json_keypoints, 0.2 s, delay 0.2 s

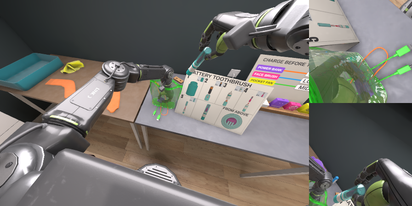R 452 -48 464, 45 20 -87, 75 45 48, 17, tips 14 29 124, 23 60 125, 6 62 125, -10 43 56, -22 42 51. L 569 97 51, 2 51 -86, 2 86 51, 25, tips 16 -25 124, 23 -61 124, 5 -70 126, -10 -43 56, -22 -41 51. Base. Camera 97 19 617, 59 17 -79, 27 -96 0
{"right": {"points": [398.2, -71.2, 569.1, 437.8, -56.0, 455.4, 465.3, -39.5, 473.1], "thumb": [14.2, 29.1, 124.2], "index": [22.7, 59.8, 125.3], "middle": [5.6, 61.6, 125.3], "ring": [-9.8, 42.8, 55.8], "little": [-22.0, 41.9, 51.2]}, "left": {"points": [566.9, 35.8, 153.8, 569.3, 116.3, 62.0, 568.2, 77.5, 39.1], "thumb": [15.5, -25.5, 124.1], "index": [23.1, -60.9, 124.3], "middle": [5.3, -70.0, 125.8], "ring": [-10.1, -42.9, 56.2], "little": [-21.6, -41.4, 51.2]}, "base": [0.0, 0.0, 0.000]}

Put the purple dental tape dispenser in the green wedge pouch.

{"right": {"points": [398.0, -71.0, 569.0, 443.3, -52.6, 458.9, 459.7, -42.8, 469.4], "thumb": [16.2, 50.2, 117.2], "index": [21.2, 50.1, 122.1], "middle": [5.6, 49.8, 120.0], "ring": [-9.9, 42.9, 55.5], "little": [-21.4, 41.1, 51.8]}, "left": {"points": [566.5, 34.1, 150.5, 569.0, 108.4, 55.0, 568.2, 82.3, 39.5], "thumb": [16.1, -42.8, 119.2], "index": [22.1, -56.2, 122.8], "middle": [5.5, -57.9, 121.7], "ring": [-10.3, -42.8, 56.0], "little": [-21.2, -41.5, 51.3]}, "base": [0.0, -0.1, 0.000]}
